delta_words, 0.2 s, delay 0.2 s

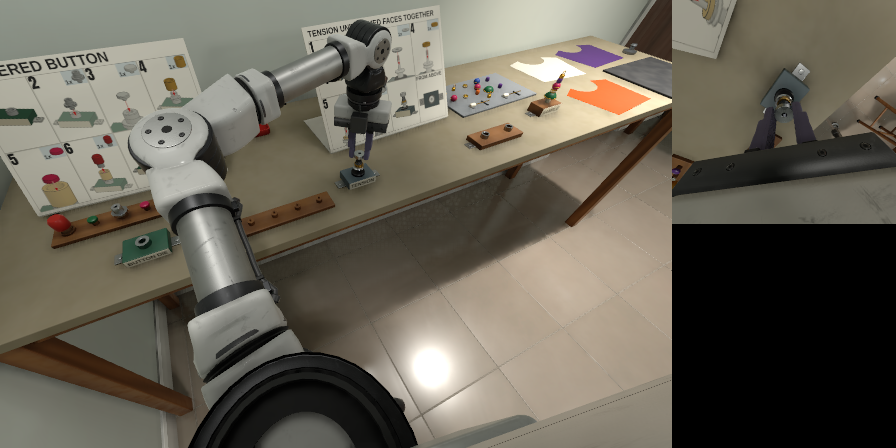R 55 407 557, 0 100 0, 97 0 -26, 24. Base. Camera 1350, 0 77 64, 100 0 0

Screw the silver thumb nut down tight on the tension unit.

R left 1 near 1 cw 49 close 23
